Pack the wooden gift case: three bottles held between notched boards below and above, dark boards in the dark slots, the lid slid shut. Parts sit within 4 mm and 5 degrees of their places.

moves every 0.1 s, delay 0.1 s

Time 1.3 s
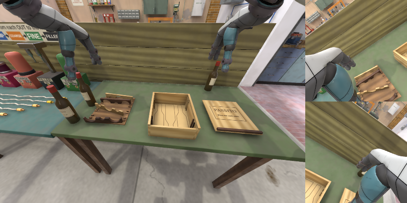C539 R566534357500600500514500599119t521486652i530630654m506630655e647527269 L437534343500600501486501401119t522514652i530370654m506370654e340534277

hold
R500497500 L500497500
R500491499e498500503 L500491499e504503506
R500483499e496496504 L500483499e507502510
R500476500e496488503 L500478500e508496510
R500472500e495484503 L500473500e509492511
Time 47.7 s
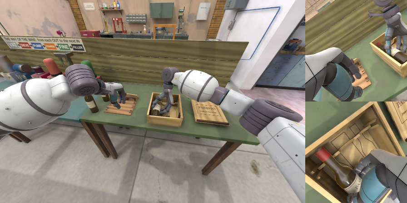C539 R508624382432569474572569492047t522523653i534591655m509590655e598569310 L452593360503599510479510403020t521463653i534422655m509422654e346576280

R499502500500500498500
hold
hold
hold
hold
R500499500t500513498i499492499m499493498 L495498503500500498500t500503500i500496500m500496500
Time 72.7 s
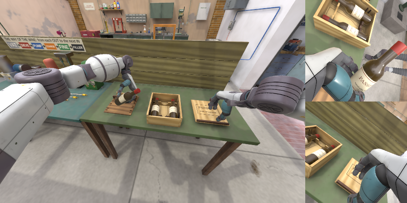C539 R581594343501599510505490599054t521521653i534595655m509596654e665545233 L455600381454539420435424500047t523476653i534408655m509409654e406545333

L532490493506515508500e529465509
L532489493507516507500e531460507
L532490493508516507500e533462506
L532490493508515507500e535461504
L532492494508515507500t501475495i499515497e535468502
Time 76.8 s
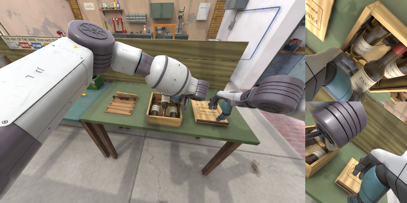C539 R581594343500599510505490599054t521521653i534595655m509596654e665545232 L525606392428527564440429463047t522476653i534408655m510409654e449520337

L495508500495509486500
L496506503491509486500e459504500
L497506504490509487500e458504498
L497504505489509487500e459507497
L496505504489508486500e459511496
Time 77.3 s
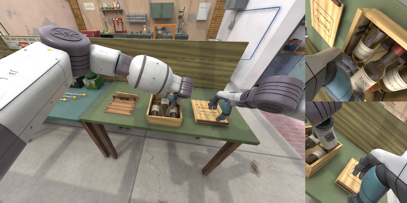C539 R581594343500599510505490599054t521521653i534595655m509596654e665545232 L524611393449552569419443483047t522476653i534408655m510409654e429523337

L496502505490508485500e458510494
L495503504490508485500e460511493
L495504504489507484500e464514493
L495506504489507484500e465515492
L495505505489506484500
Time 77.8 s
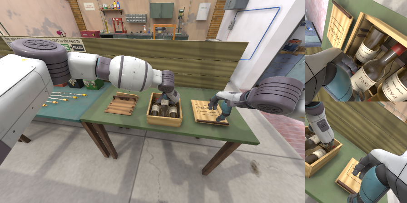C539 R581594343500599510505490599054t521521653i534595655m509596654e665545232 L523614395475574562406467502047t522476653i534408655m510409654e409530334

L495504505489506485500
L495506505489505485500
L495507505489504484500
L495507505489504484500
L495508506489504485500
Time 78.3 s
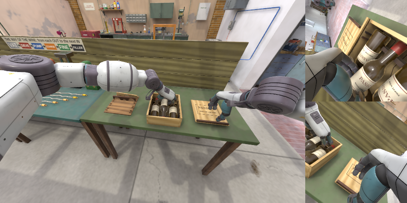C539 R581594344500599510505490599054t521521653i534595655m509596654e665545233 L521619396502588547401495514047t522476654i534408655m510409654e397541330

L496509506488503486500
L496509506488502489500e495533496
L497508505490502492500e498525497
L499505503493501495500e501516499
L500502502496501498500e504508501
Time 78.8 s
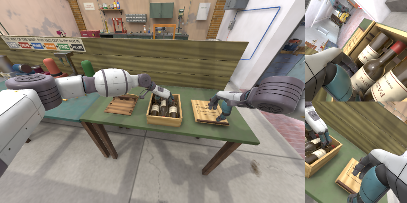C539 R581594343500599510505490599054t521521653i534595655m509596654e665545232 L521623398519593530402515515047t523476654i534408655m510409654e394554328

L500500501498501500500
L499499500
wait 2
L500499500
L500500500
L501501499
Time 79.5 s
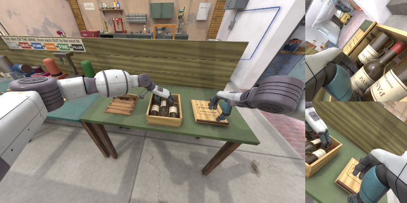C539 R581594343500599510505490599054t521521653i534595655m509596654e665545233 L521624398519594528402516515047t523476654i534408655m510409654e395555328

L501501499
hold
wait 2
L500502500t499481496i499511498m499509498
L500501500t500493499i500504499m500503499
L499498500t500501500i500499500m501500500
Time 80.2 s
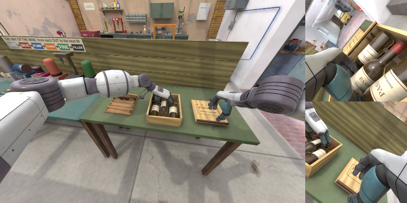C539 R581594343500599510505490599054t521521653i534595655m509596654e665545233 L521624399520594528402516515047t522476654i534408655m509409655e395556328

L499494500m500499500
L498488500t500501500i500499500
L497482500501500500500m500499500
L497478500t500502500i500499500m500498500e496486500
L498474500t499501500e496483500
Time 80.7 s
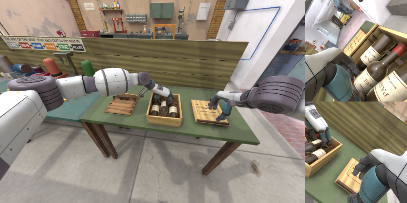C539 R581594343500599510505490599054t521521653i534595655m509596654e665545233 L520619399520594529402516515050t522478654i534407655m510407655e394552328

L498470500e495483499
L498469500e496485499
L498475500t500499500e498488500
L500484501
L500494500
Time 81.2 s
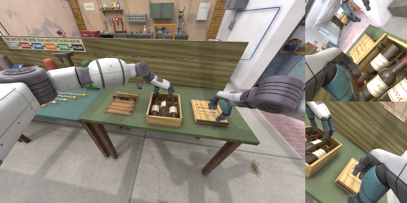C539 R581594343500599510505490599054t521521653i534595655m509596654e665545233 L519605399520594529402516515052t522478654i534406655m509406655e392545328

hold
hold
hold
L496500501500498500500t500496500i500505500m500504500
L492501503499496499500t500492500i500508500m500508500
L484501505498492499500t499490500i500511500m500510500
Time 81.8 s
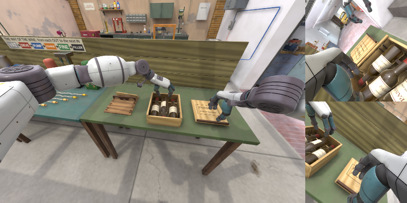C539 R581594343500599510505490599054t521521653i534595655m509596654e665545233 L518604399519594529402516514047t522476654i534409655m509408655e390545327

L477502506498488498500t499494500i500506500m500506500
L470502508498484498500t500495500i500506500m500506500e476489487
L466503509497482497500t500500499i500502500m500501500e477486487
L465503510497481497500t501493498i499505499m499504499e478486487
L465504510497481498500t500499500i500501500m500502500e477487485
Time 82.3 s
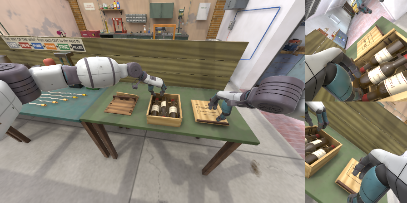C539 R581594344500599510505490599054t521521653i534595655m509596654e665545233 L504605403515595529403520487028t521467653i534419655m509418655e379540321

L465505510497482498500t500499500i500502499m500502499e481488487
L465502510497482497500t500493499i499504499m500504499e482488487
L464504510497481498500t500499500i500499500m499500500
L464504510497481498500m500499501
L465503510497481498500
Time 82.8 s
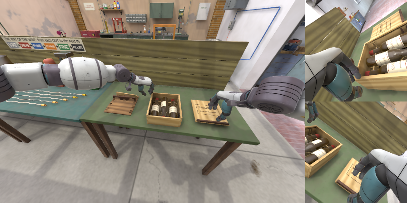C539 R581594343500599510505490599054t521521653i534595655m509596654e665545233 L485607408510596527414522454020t522462652i533422654m509421654e370535314

L464504511497481498500
L465503511497481497500e487502489
L465503510497481497500
L465503510497481498500
L464505510497481498500
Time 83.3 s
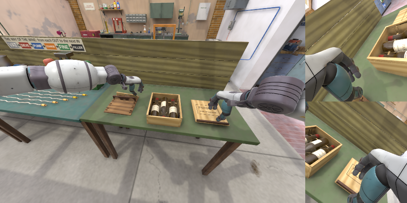C539 R581594343500599510505490599054t521521653i534595655m509596654e665545233 L466609413506597524436522426023t522464653i534420654m509420655e362537307

L464503511497481498500
L464504511497481498500e492503492
L465503510497481498500e493501493
L465504510497482498500e494503494
L467506510497483498500e495504495
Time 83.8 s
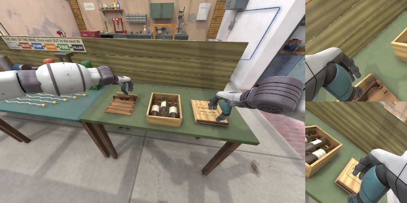C539 R581594343500599510505490599054t521521653i534595655m509596654e665545233 L447611419504598519466519408023t522464653i534420654m509420655e358540303

L469506510497484498500e498503498
L476508507498487499500e499503499
L482509505499490500500
L491509503
L496507501500498500500
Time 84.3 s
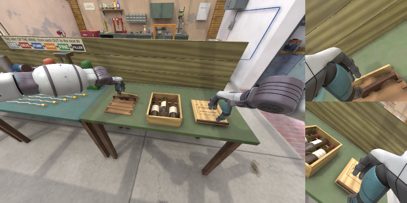C539 R581594343500599510505490599054t521521653i534595655m509596654e665545233 L433615423502599516490516402023t522464653i534420654m509420655e357542302

L500504500
L500502500
hold
hold
hold
L500503500m500501500
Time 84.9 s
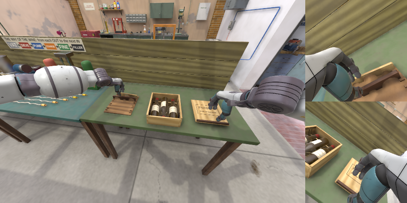C539 R581594343500599510505490599054t521521653i534595655m509596654e665545233 L433617423502599516490516402023t522464653i534420654m509420655e357542302

L500507500t500496499i500502499m500503499
L500512500t500499500i500501500m500501500
L501516501t500498500m500501500
L500519501t500494499i499503500m500503499
L500518500t500501500i500501500m500499500
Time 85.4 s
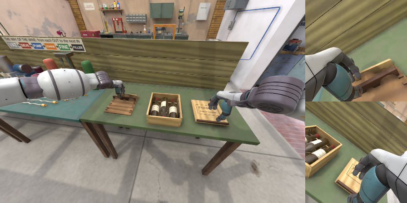C539 R581594343500599510505490599054t521521653i534595655m509596654e665545233 L433624423502599516490516402018t522460652i533421654m509423654e358545303

L500513500t500502501m500499500e502502502
L501508500
hold
hold
hold
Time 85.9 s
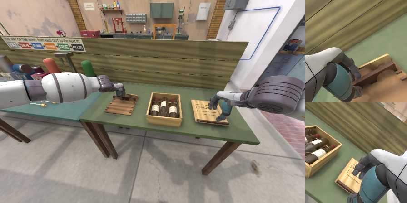C539 R581594343500599510505490599054t521521653i534595655m509596654e665545233 L433627423502599516490516402020t521462653i534422654m509422654e358546304

Lt500496500i500503500m500503500
Lt500494500i500504500m500504500
Li500504500m500504500
Lt500495500i500504500m500505500
Lt500495500i500504500m500505500
Lt500500499i500505500m500499500
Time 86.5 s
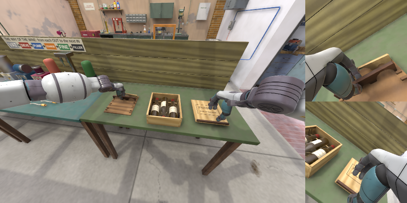C539 R581594343500599510505490599054t521521653i534595655m509596654e665545233 L433627423502599516490516402009t522456654i534428655m509427655e358546304

Lt500498499i500501500m500501499
L500501500t501490497i499502499m500504498
Lt501483495i499505498m499508497
Lt502479493i498508497m499509496
L500498500t502481494
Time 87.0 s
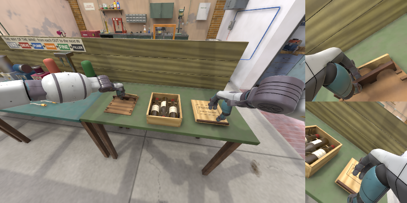C539 R581594343500599510505490599054t521521653i534595655m509596654e665545233 L433628423502599516490516402006t522454653i534428655m509427654e358546304

L500495500
L502489499
L505481496i499509497
L511473493
L518468488
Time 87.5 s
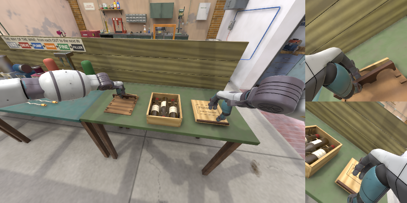C539 R581594343500599510505490599054t521521653i534595655m509596654e665545233 L436620421502599516491516402006t522454653i534428655m509427654e357544303

L526468482e501486501
L532470478e503485503
L537472475
L539478473499499500500
L541482473e510493510
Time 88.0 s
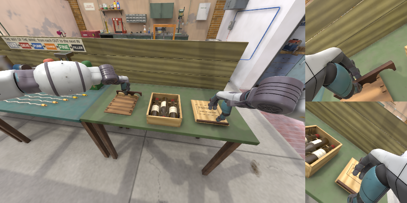C539 R581594344500599510505490599054t521521653i534595655m509596654e665545233 L453605410502599516491516402006t522454653i534428655m509427654e359539304

L542488472e514493513
L543493471e515495514
L545497470e518498516
L544501469e520500517
L545500470e523499519
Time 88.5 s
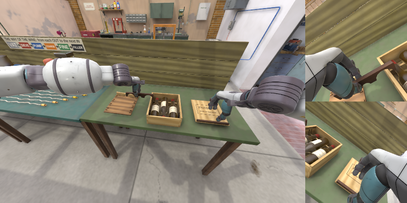C539 R581594343500599510505490599054t521521653i534595655m509596654e665545233 L475602394502599516492516402006t522454653i534428655m509427654e367537312

L545501470e526499520
L545501470e529500521
L544499471e532499521
L543502470500500501500e533501521
L539500473e533500519
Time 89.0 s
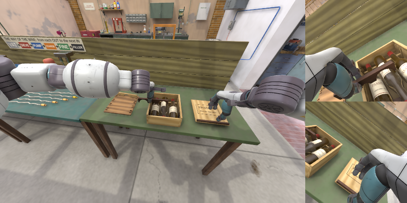C539 R581594343501599510505490599054t521521653i534595655m509596654e665545233 L499602378502599516492516402006t522454653i534428655m509427654e382536323

L535501476e529500516
L528502482e525501513
L520502487e518502509
L512505491e513503506
L507502496
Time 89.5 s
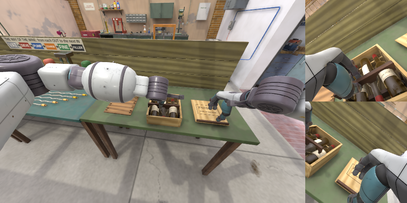C539 R581594343500599510505490599054t521521653i534595655m509596654e665545233 L512603369502599516492516402006t522454653i534428655m509427654e394537329

L503503497
L501501499
hold
hold
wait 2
L500500500499500500500
